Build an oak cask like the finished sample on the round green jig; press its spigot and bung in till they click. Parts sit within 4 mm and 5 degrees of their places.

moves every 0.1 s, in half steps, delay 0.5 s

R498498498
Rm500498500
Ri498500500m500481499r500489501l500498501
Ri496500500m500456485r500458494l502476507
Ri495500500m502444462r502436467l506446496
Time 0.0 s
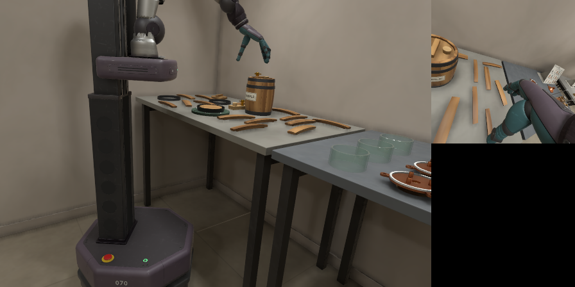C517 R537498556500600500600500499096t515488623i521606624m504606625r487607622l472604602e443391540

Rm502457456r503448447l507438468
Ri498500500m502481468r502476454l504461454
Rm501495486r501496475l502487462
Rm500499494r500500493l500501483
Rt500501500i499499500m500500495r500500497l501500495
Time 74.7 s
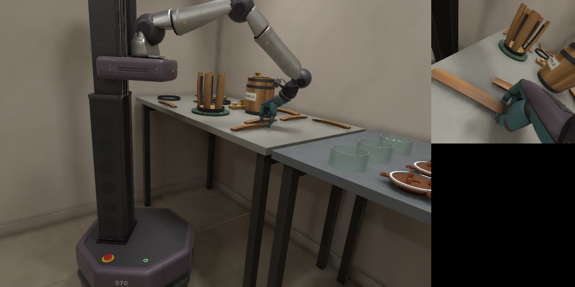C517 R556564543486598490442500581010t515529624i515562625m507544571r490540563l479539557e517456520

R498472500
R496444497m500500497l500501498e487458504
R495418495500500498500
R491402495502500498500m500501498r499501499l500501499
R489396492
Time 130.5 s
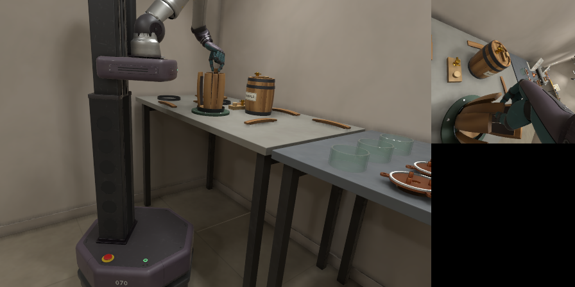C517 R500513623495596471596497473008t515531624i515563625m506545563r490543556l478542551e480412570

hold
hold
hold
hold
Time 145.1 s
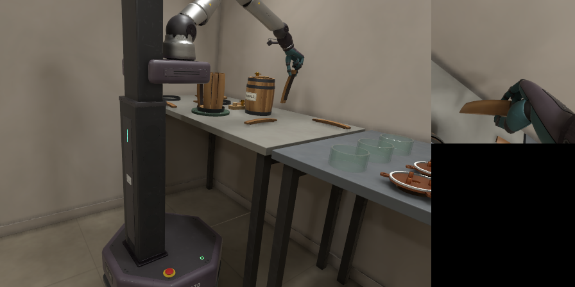C517 R604514633510598486581500558017t515524624i515567625m507545563r490542556l478541551e509422582

hold
R501498496
hold
hold
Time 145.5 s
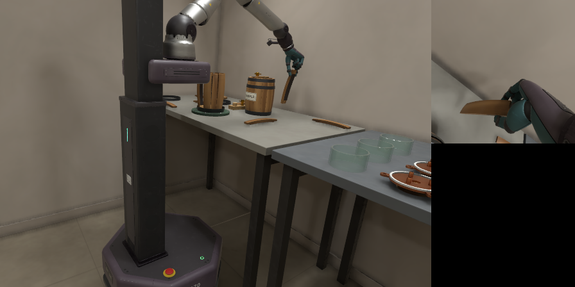C517 R604514633510598486581500559017t515524624i515567625m507545563r490543556l478541551e509422582

R489500476498514500500t502520495i503480494
R476500452496532497500t502521494i503479493
R458500424494554497500t502522494i503478493
R446498402493572495500
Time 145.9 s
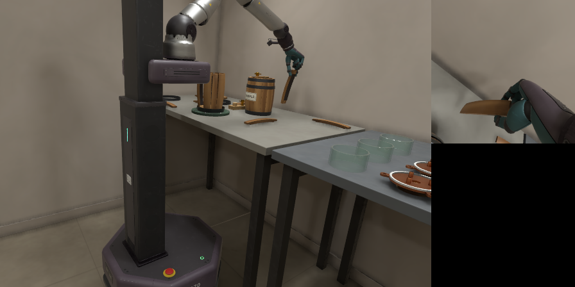C517 R604514633510598486581500559017t515524624i515567625m507545563r490543556l478541551e509422582

R438496387488584496500
R433494382486588496500
R422494387486590498500e409540561
R413496394486590500500e421544552
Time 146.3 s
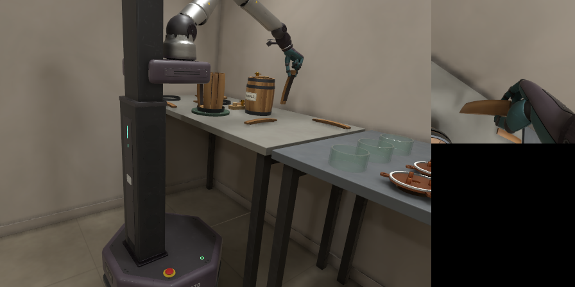C517 R601514628509598483587501549017t515524624i515567625m507545563r490543556l478541551e506421585

R399496410488590502500
R388498429487590504500
R377498454487590506500
R372498475487590508500
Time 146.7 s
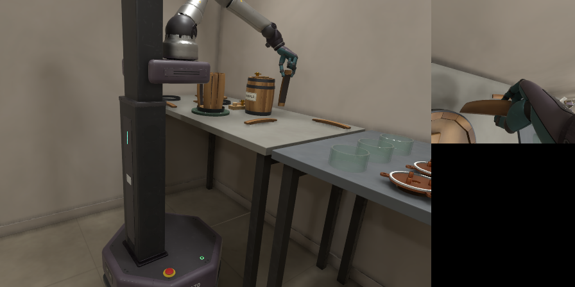C517 R590514608500597475600501500017t515524624i515567625m507545563r490543556l478541551e487423596

R371498501489590511500
R372498522491590511500
R382498539494586513500
R393498550494580513500
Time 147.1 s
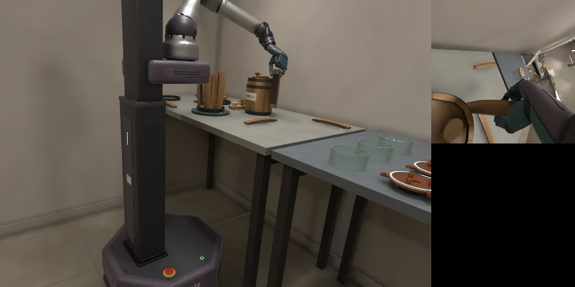C517 R571514594484595473585500448017t515524624i515567625m507545563r490543556l478541551e474429604

R404500552496570512500
R413502551498560512500e501518510
R416506539499546510500e485510506
R420508526499530506500
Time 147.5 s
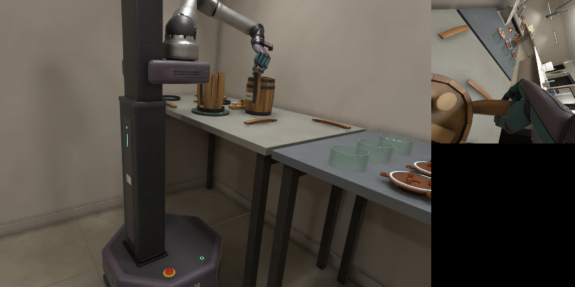C517 R547513595467593482545499411017t515524624i515567625m507545563r490543556l478541551e469434607

R430510513501516504500
R441508504
R456508500
R468506498
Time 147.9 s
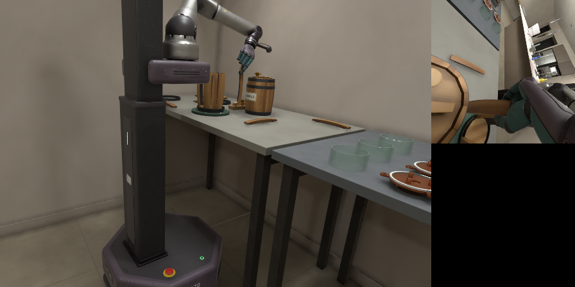C517 R530514605457590497505499400017t515524624i515567625m507545563r490543556l478541551e469437609

R482504498
R492500497
hold
hold
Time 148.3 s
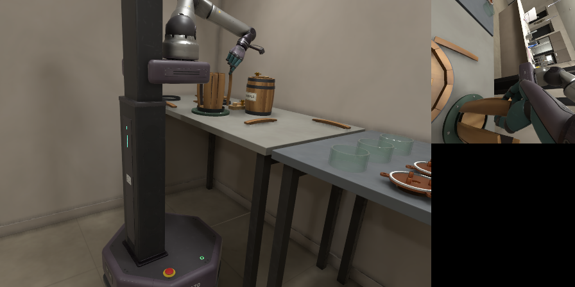C517 R518515608455589501495499400017t515524624i515567625m507545563r490543556l478541551e463436609

R496502497
R494504497500498500500
R494506497
R496506497
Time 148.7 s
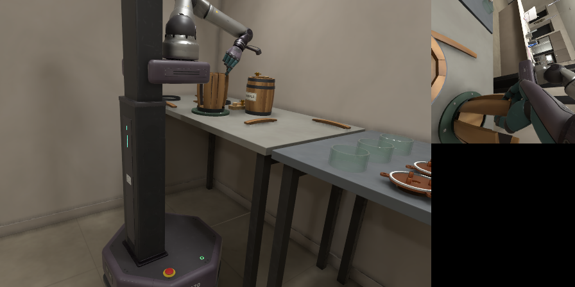C517 R515516608455589501495499400017t515524624i515567625m507545563r490543556l478541551e460436608

R498512498
R501516496502500500500
R501514496
hold
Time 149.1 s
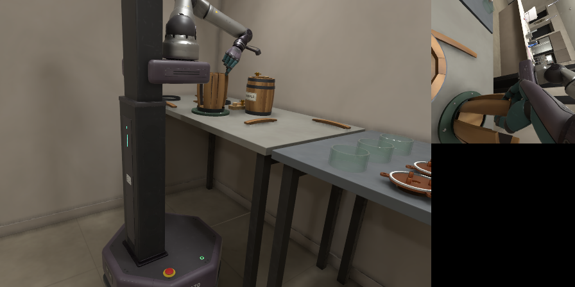C517 R514517608454589501495499400017t515524624i515567625m507545563r490543556l478541551e460436608

hold
hold
R500504498
R500508498
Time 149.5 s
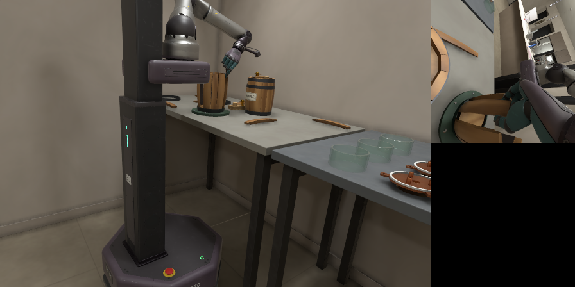C517 R514519608454589501496499400017t515524624i515567625m507545563r490543556l478541551e460437609

R500514498500500502500
R500514498
R501512496
R501508496
hold
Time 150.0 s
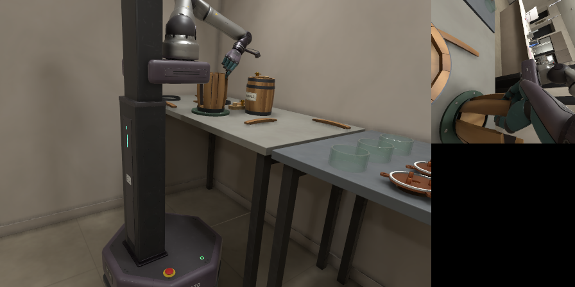C517 R514520608454589502496499400017t515524624i515567625m507545563r490543556l478541551e460437609

hold
R500500498t501517495i503483495
R500496498t500506499i501494499
R500480498t500499500i500501500
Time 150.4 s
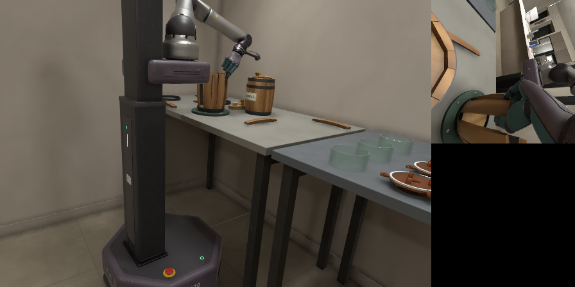C517 R514523609454589501496499400017t515524624i515567625m507545563r490543556l478541551e461439610

R500460498t500497500i500503500
R498436498i500503500
R499424496e488466480
R499428496m500499503r500499502l500499502e490472483
R501444496t500501500i500501500m500499507r500497503l500499504
R500466498m500498507r500498506l500499503
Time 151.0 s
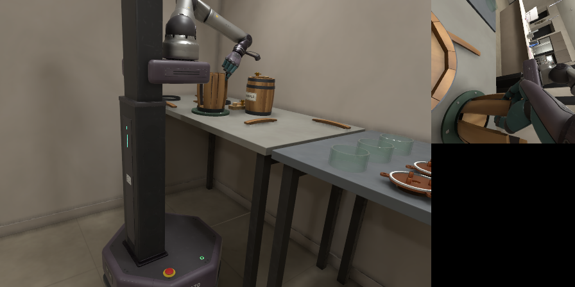C517 R514523609453589501496499400018t514523625i515568626m507545563r490543556l478541551e461438610

Rm500499507r500499504l501499505
Rm500500502r500500503
Rm500500502r500500502l501499504
Rm500500502r500500502
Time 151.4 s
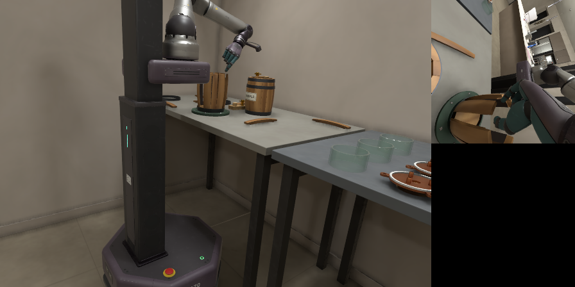C517 R514511608454589501496499400022t514521624i515571625m507545563r490542556l478541551e459433606

R499500496500502498500t500505500i500494500m499500503r500500504l500500502
R489498492499508490500
R475498489499516478500t500505500i500494500
R458498484497528463500t500505500i500494500
